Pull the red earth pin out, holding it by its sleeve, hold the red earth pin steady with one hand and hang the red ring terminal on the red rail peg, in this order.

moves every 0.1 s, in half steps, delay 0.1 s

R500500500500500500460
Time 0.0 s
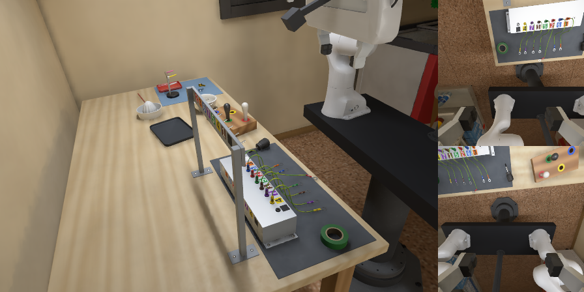C532 R546524480500600500478500597080e631497560 L551539377500600500477500597080e670497392

R491522484499500501460
R477558456498498504460
R469582439500496506500
R467584436498496507500
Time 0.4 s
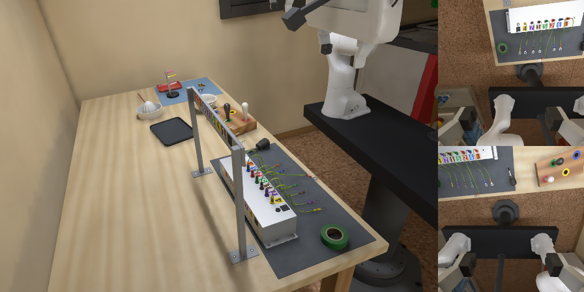C532 R543532474498600500477500597077e629497558 L551539377500600500477500597080e670497392

R469582439497496508460
R468584437497498508473
R470584436497496508500
R470582436497496508500
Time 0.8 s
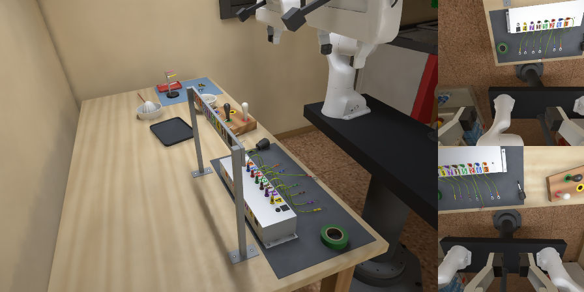C532 R535551460494600498475500597017e620499551 L551539377500600500477500597080e670497392

R470582436497496508500
R467584436497496508500
R467584436497498508500
R470584436497496508500
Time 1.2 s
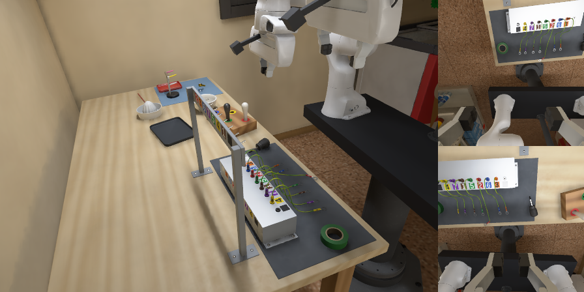C532 R528569446488599497472500596017e610503543 L551539377500600500477500597080e670497392

R470582436497496508500
R467584436495496507500
R468584437497496505500
R469584439498498507500
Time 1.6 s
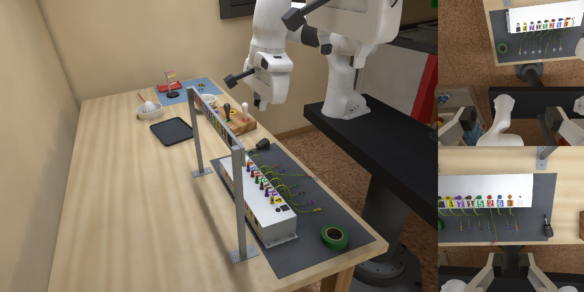C532 R522585434485599495470500595017e599512532 L551539377500600500477500597080e670497392

R472584442497498508500
R476586446
R479586452
R483586457
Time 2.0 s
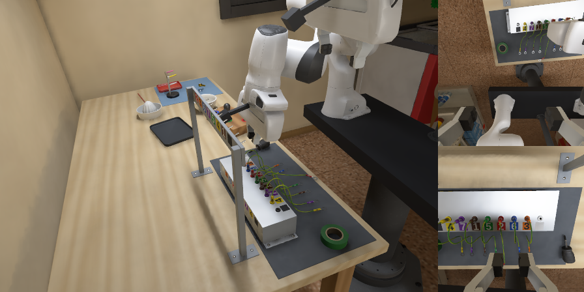C532 R515606420481598494469500595017e590525521 L551539377500600500477500597080e670497392

R489564470
R495528486
hold
R500498500
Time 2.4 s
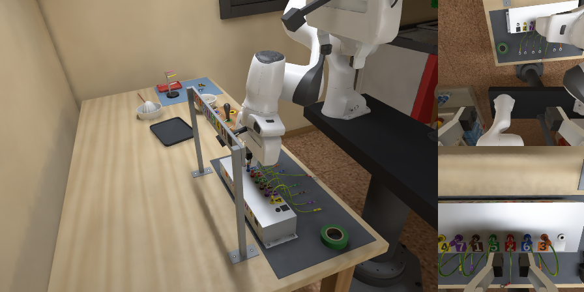C532 R513617415481598494469500595017e586535514 L551539377500600500477500597080e670497392

hold
hold
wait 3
R501522501
R501544501
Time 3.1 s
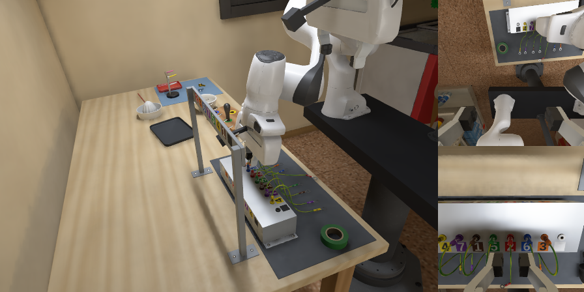C532 R513617415481598493468500595017e586535514 L551539377500600500477500597080e670497392

R501548501
R501534499
R501526499
R500528500
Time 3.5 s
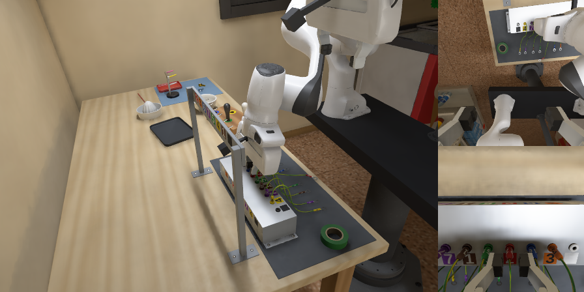C532 R513626415480598493468500595017e585538513 L551539377500600500477500597080e670497392

R499518501
hold
hold
R500500500500500500483
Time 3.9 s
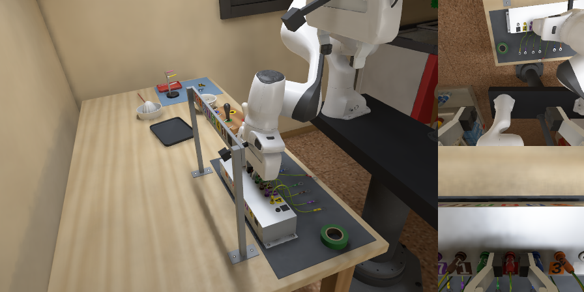C532 R513629415481598493468500595017e584539512 L551539377500600500477500597080e670497392

hold
hold
hold
hold
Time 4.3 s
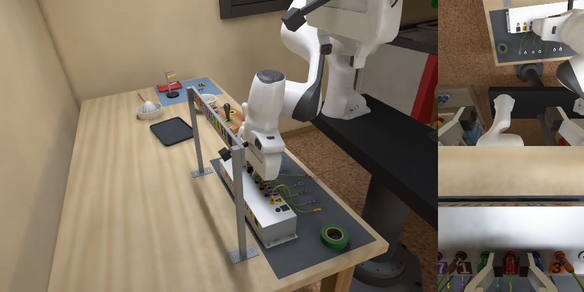C532 R513629415480598493468500595008e584539512 L551539377500600500477500597080e670497392

hold
hold
hold
hold
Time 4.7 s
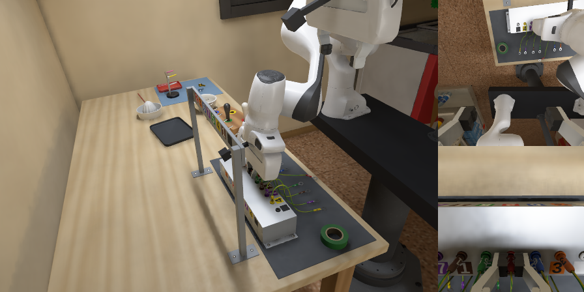C532 R513629415480598493468500595007e584539512 L551539377500600500477500597080e670497392

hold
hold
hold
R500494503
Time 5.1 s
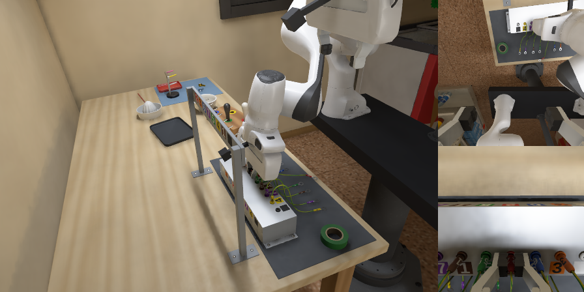C532 R513629415480598493468500595007e584539512 L551539377500600500477500597080e670497392

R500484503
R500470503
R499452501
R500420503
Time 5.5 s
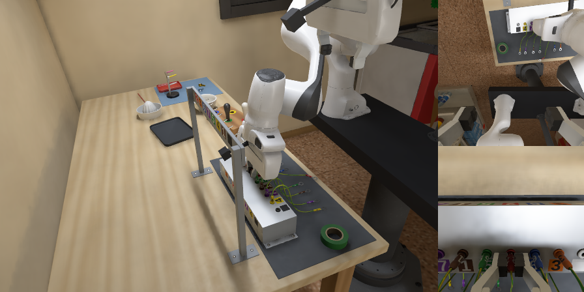C532 R514628415481598494468500595007e585539512 L551539377500600500477500597080e670497392

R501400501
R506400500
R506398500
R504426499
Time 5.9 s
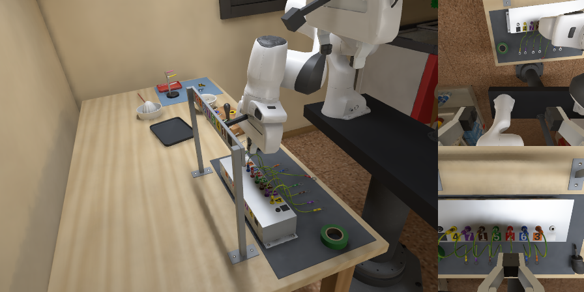C532 R514606415480598493468500595000e588531516 L551539377500600500477500597080e670497392

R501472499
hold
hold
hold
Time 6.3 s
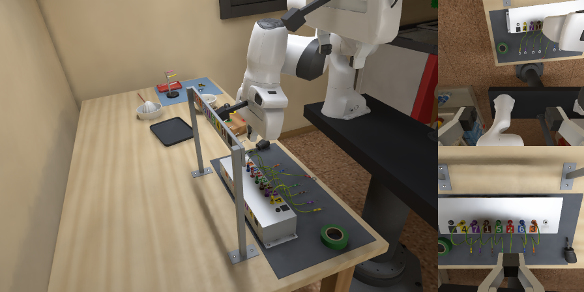C532 R514600415481598493468500595000e589528517 L551539377500600500477500597080e670497392

R501500499
R500504500500500500517
R503520500500500497500
R504540502503500495500
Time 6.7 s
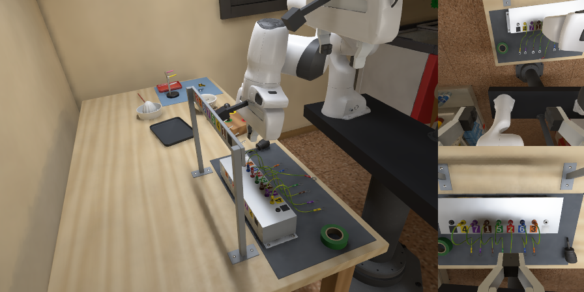C532 R514600415481598493468500595000e589528517 L551539377500600500477500597080e670497392

R504548502503500492500
R506546500503500492500
R500544500503500492500
R499548499502500490500
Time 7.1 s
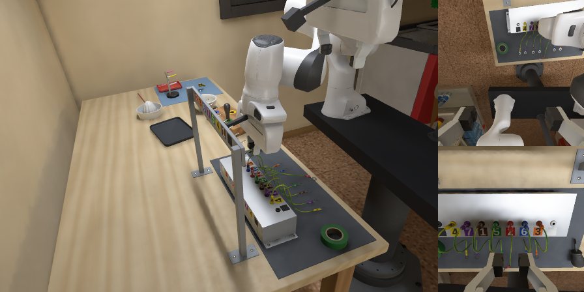C532 R515610415487599496468500595017e587532515 L551539377500600500477500597080e670497392

R494548500503500489500
R494546500503500489500
R496542498502500490500
R497538500502500493500
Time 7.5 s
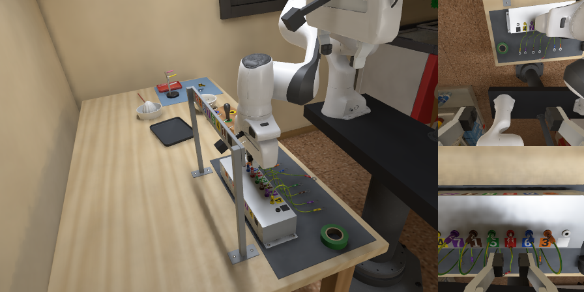C532 R514621415495600498468500595017e584540512 L551539377500600500477500597080e670497392

R499534499502500493500
R501534499503500495500
R499520499502500496500
hold
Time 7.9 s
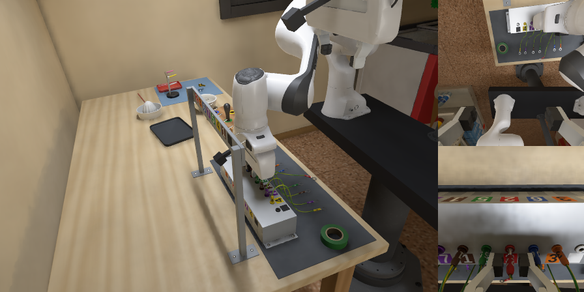C532 R514628415500600500468500595017e581546510 L551539377500600500477500597080e670497392

hold
R501502501500500500483
hold
hold
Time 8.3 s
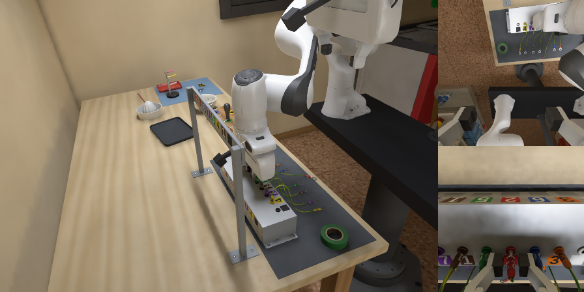C532 R514629415501600500468500595017e581547510 L551539377500600500477500597080e670497392

hold
hold
hold
R499496501
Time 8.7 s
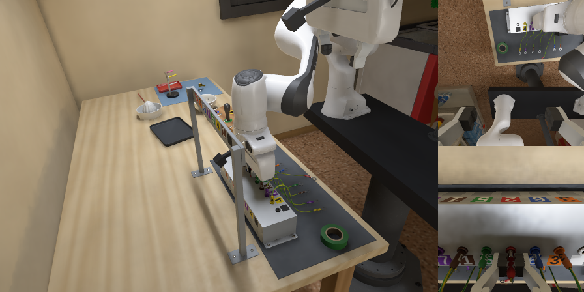C532 R514629415501600500468500595007e581547510 L551539377500600500477500597080e670497392

R499492501
R499488501
R500490500
R500492500
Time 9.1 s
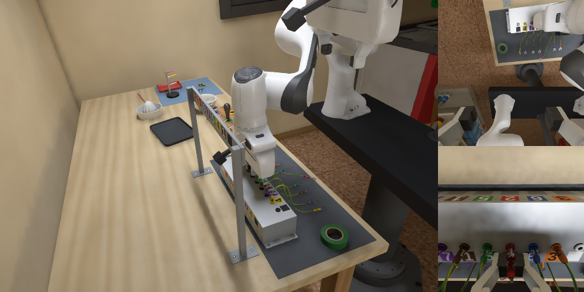C532 R514627415500600500468500595007e581547510 L551539377500600500477500597080e670497392

R501490499
hold
hold
hold
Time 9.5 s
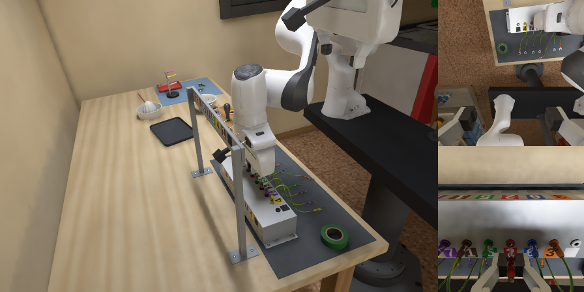C532 R514625415500600500468500595007e581546511 L551539377500600500477500597080e670497392

hold
hold
hold
R501500499
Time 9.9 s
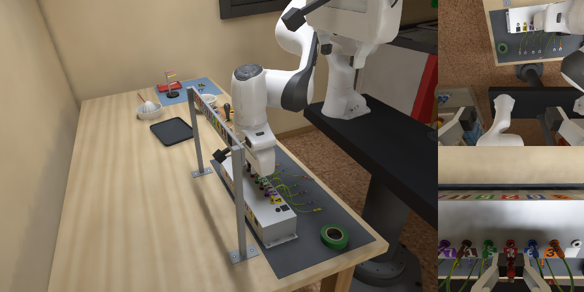C532 R514625415500600500468500595007e581546511 L551539377500600500477500597080e670497392

hold
hold
hold
hold
R505466503497500508500 L500500500500500500485
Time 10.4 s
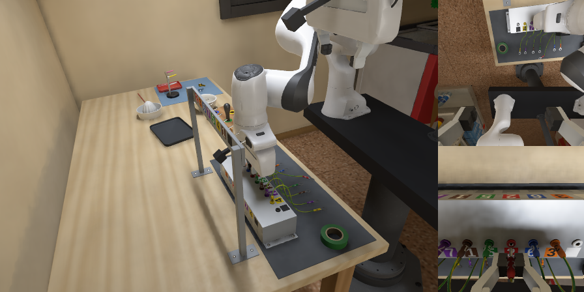C532 R514625415500600500468500595007e581546510 L551539377500600500477500597080e670497392

R512430505495500515500
R517408504495500518500
R515418505495498515500
R507414505497500511500
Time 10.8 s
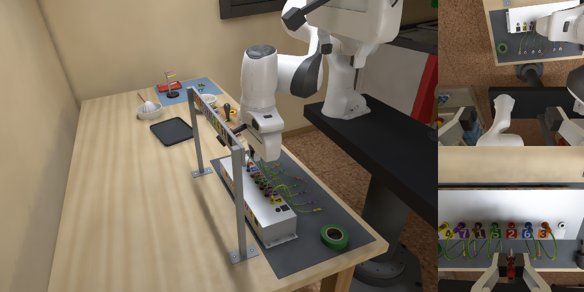C532 R517613415491600497468500595007e586534514 L551539377500600500477500597080e670497392

R504404502
R503402500501500501500
R500402500
R499400499500500500500
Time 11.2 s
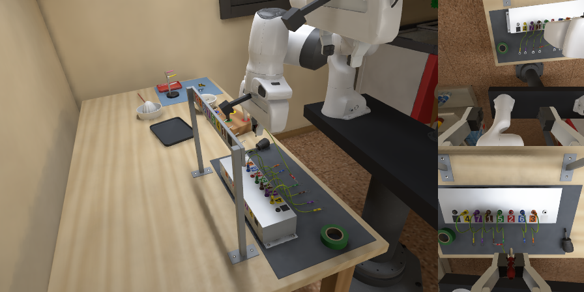C532 R518592416485599495468500595007e591526518 L551539377500600500477500597065e670497392

R499402499
R494410505499502499500
R485422516495504497500 L497504505499500501500
R473446532488510492500 L480522531492506509500
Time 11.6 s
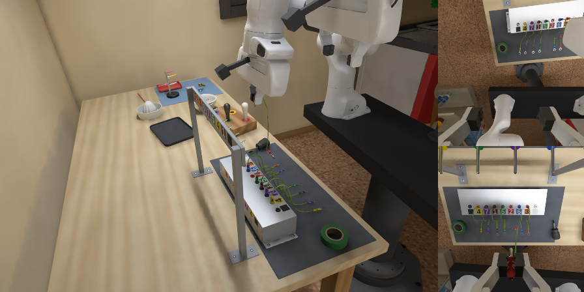C532 R517570416485599494468501595007e593524519 L551539377500600500477500597065e670497392

R462466547484514488500 L461542559488512516500
R453484561480516486500 L453552571485514522500
R445492568477518486500 L452554570483512523500
R445496571475520484500 L453552574483512523500
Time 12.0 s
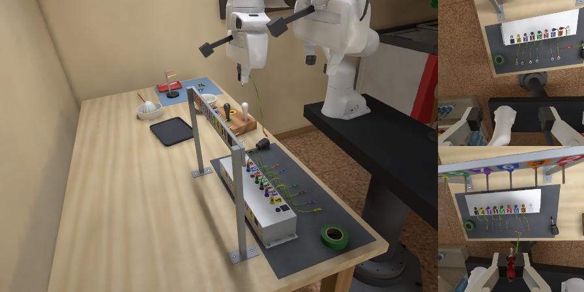C532 R509562426492598484478514597007e591520526 L544547387489599492484506599065e670497393

R442496570475520484500 L452554572482514522500
R442496570475520484500 L453554571482514522500
R444494569477520486500 L453552574483514520500
R443496562480518486500 L453552574482514522500
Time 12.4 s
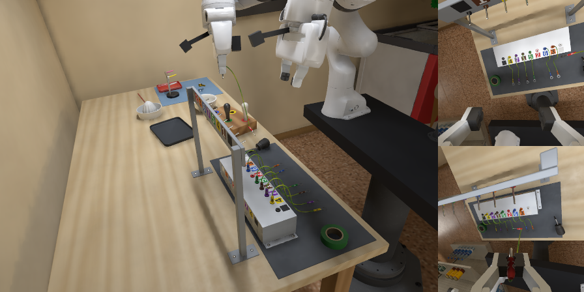C532 R497561442499594466496534594007e589515537 L534558403473594481492518598065e666497395

R442498549480516486500 L453554571482512522500
R440500535482514486500 L453554571480512520500
R441500524487512488500 L452552572479512519500
R440500514488510489500 L452552572479512519500
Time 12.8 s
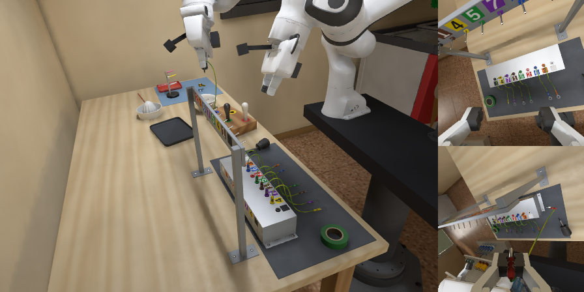C532 R484560453503587452512548587007e584517542 L524570419457585470497531595065e654499396

R443500511488508489500 L452552572479512519500
R464502508 L453552574479512519500
L455552572479512519500
L455552572478512520500
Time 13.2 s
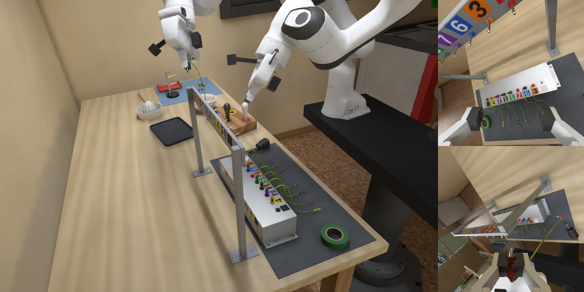C532 R472560456507583445521553582007e575525542 L513581435444573461499546589065e638505398

L453552571476510518500
R499502501 L453554571478508517500
L458548567478508517500
L474530542487506512500
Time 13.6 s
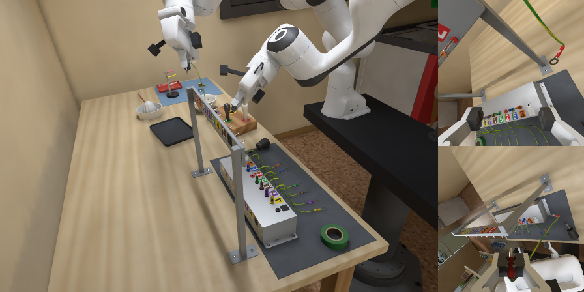C532 R473560456506583445520553582007e575525541 L503592451433558454498561580065e622516406

R501500499 L492510515
L499496499500502503500
R500500500
hold
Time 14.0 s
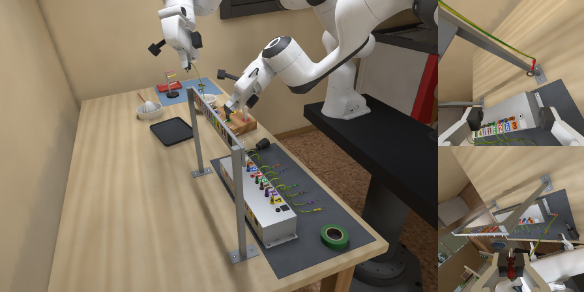C532 R473560456506583445520553582007e575525541 L500596456428552453497565576065e618521410

L500500500
hold
R500500497
hold
